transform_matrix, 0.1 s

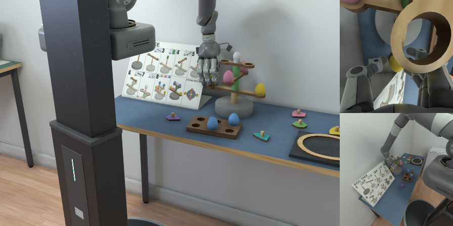R 617 1 135, -4 -18 -98, -96 -25 9, 52, tips 0 -37 175, 30 33 177, 0 38 178, -30 34 177. Base. Camera -738 -926 668, 69 61 -39, 66 -75 -1
matrix: 0.262 -0.964 -0.043 0.617 -0.952 -0.251 -0.175 0.001 0.158 0.087 -0.984 0.135; gripper: 0.052; thumb: 0.000 -0.037 0.175; index: 0.030 0.033 0.177; middle: 0.000 0.038 0.178; ring: -0.030 0.034 0.177
base: 0.000 0.000 0.000

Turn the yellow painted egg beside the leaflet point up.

matrix: 0.262 -0.964 -0.043 0.617 -0.952 -0.251 -0.175 0.002 0.158 0.087 -0.984 0.135; gripper: 0.044; thumb: 0.000 -0.034 0.176; index: 0.030 0.031 0.178; middle: 0.000 0.030 0.178; ring: -0.030 0.031 0.178
